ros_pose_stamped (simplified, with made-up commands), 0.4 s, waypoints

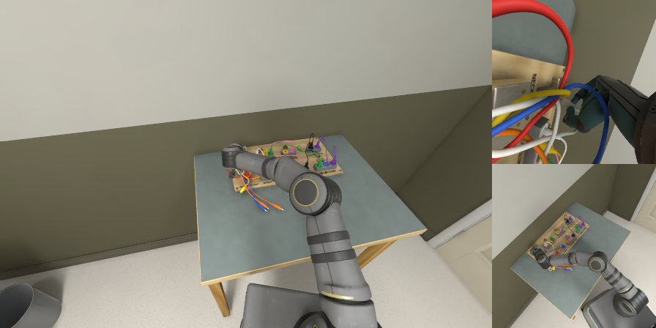R 664 279 72, 61 -50 -62, 64 76 1, 1, tips 15 28 91, 15 47 92, 5 38 52. Base. Camera 20 171 653, 69 10 -71, 15 -99 0
pose: {position: {x: 0.6642, y: 0.2793, z: 0.0717}, orientation: {x: 0.312, y: 0.843, z: -0.144, w: 0.413}}
gripper: {position: 0.0015}
thumb: {thumb_x: 0.0148, thumb_y: 0.0282, thumb_z: 0.0908}
index: {index_x: 0.0153, index_y: 0.0470, index_z: 0.0923}
middle: {middle_x: 0.0053, middle_y: 0.0375, middle_z: 0.0525}
base: {forward: 0.0000, left: 0.0000, turn_left: 0.000}

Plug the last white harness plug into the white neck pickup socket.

pose: {position: {x: 0.6640, y: 0.2781, z: 0.0772}, orientation: {x: 0.361, y: 0.822, z: -0.168, w: 0.406}}
gripper: {position: 0.0000}
thumb: {thumb_x: 0.0148, thumb_y: 0.0334, thumb_z: 0.0887}
index: {index_x: 0.0161, index_y: 0.0409, index_z: 0.0891}
middle: {middle_x: 0.0052, middle_y: 0.0370, middle_z: 0.0531}
base: {forward: 0.0000, left: 0.0001, turn_left: 0.000}
